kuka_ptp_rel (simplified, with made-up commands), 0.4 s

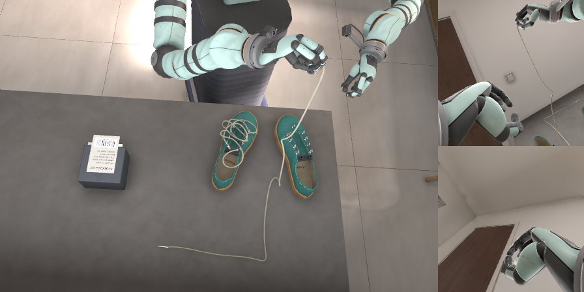R joints 63 26 -8 99 48 -28 27, 611 -60 515, 68 72 -13, 21 -2 98, 0, tips 15 32 91, 16 43 92, 6 37 56. L joints 48 56 -29 118 53 -46 67, 555 106 277, 40 -58 -71, -77 20 -60, 7, tips 15 -25 90, 15 -54 92, 5 -36 62. Torso joints 249. Base. Camera 917 -356 1014, -36 14 -92, 23 97 6

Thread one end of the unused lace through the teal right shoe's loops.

R: PTP_REL {A1 -4.66, A2 11.86, A3 -15.46, A4 1.37, A5 2.24, A6 35.93, A7 -12.01}
L: PTP_REL {A1 -1.78, A2 4.85, A3 -5.52, A4 -2.60, A5 3.09, A6 28.50, A7 -20.88}
L: GRIP(6.9)
